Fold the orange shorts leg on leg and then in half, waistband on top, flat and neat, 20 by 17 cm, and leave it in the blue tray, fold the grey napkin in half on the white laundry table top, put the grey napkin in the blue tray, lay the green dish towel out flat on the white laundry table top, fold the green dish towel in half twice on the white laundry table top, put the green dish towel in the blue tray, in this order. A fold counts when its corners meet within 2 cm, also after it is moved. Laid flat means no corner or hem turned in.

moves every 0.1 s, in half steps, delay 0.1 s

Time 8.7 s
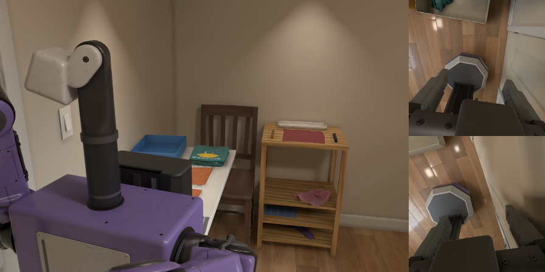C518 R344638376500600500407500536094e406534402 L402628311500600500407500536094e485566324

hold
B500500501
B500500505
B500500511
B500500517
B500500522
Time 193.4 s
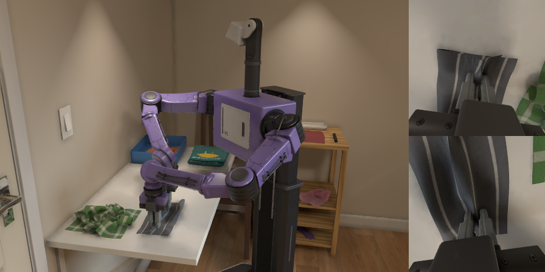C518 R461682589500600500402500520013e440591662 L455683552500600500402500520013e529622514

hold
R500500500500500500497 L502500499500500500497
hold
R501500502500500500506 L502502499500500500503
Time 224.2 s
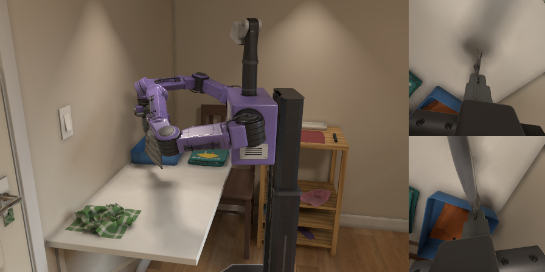C518 R430632694500600500408500461002e498580743 L450632648500600500408500462002e467603569

B500500416
B500500419
B500500424
B500500429
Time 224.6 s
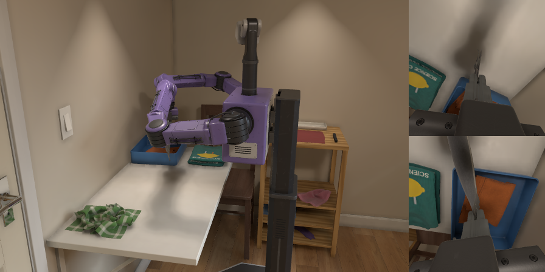C518 R450632722500600500401500485002e528580754 L459632673500600500401500485002e456603593

B500500435
B500500442
L499500498 B500500450
B500500458
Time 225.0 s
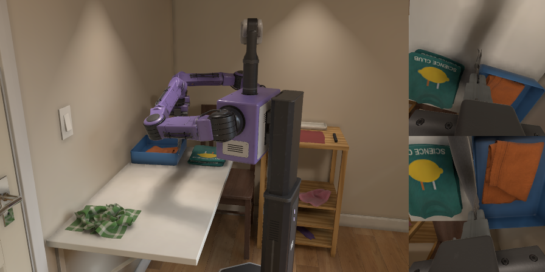C518 R471632741500600500400500504002e553580758 L470632691500600500400500504002e452603613

B500500467
R496500497 B500500476
B500500486
L498500496500498500500 B502500494
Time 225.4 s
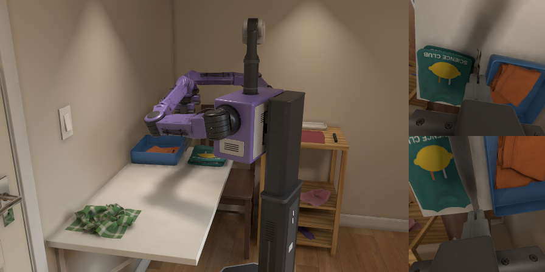C518 R483632749500600500401500514002e566580758 L477632699500600500401500514002e451603623

B512500500
B527500501
R494502501499500498500 B543500501
R489506506 B552500500
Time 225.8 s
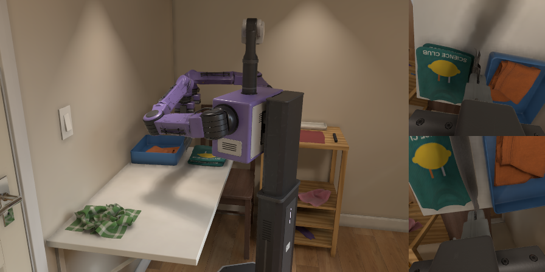C518 R481631751499600501401499515002e563580760 L474631701499600501401499514002e447603627

B553500500
B547500500
B534500501
B518500500
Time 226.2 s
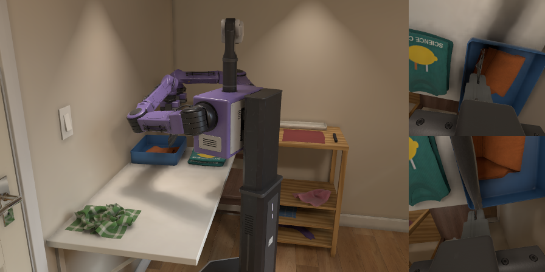C518 R461633764501600500401501515002e545580771 L455633714501600500401501514002e430604638

hold
hold
hold
L498500501
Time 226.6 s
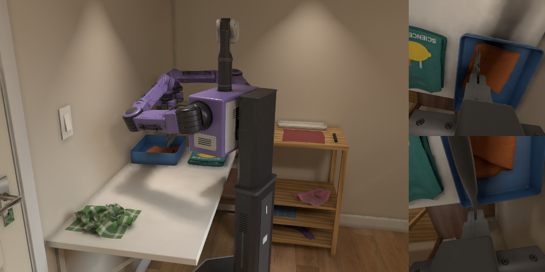C518 R458632766500600500401500515002e542580774 L452632716500600500401500514002e426603641

hold
hold
hold
hold
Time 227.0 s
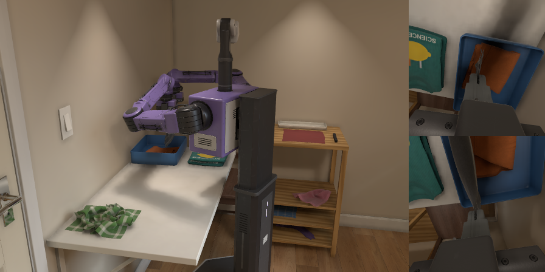C518 R458632766500600500401500515002e542580774 L451632716500600500401500514002e426603641

hold
hold
hold
hold
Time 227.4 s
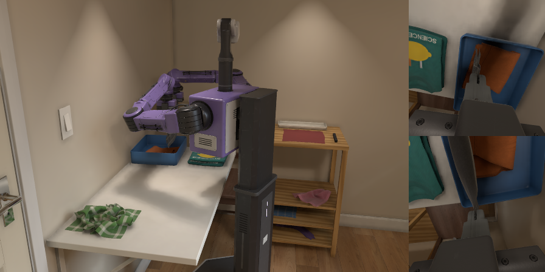C518 R458632766500600500401500515002e542580774 L452632716500600500401500514002e426603641

hold
hold
hold
hold
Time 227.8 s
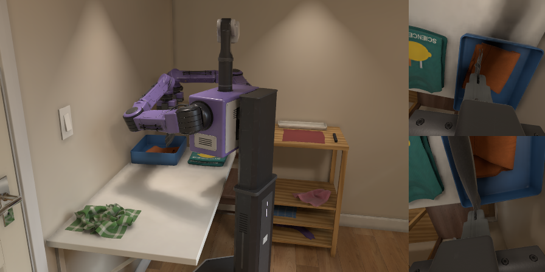C518 R458632766500600500401500515002e542580774 L452632716500600500401500514002e426603641

hold
hold
hold
hold
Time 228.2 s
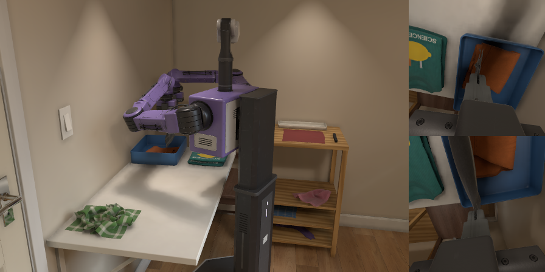C518 R458632766500600500401500515002e542580774 L452632716500600500401500514002e426603641

hold
hold
hold
hold
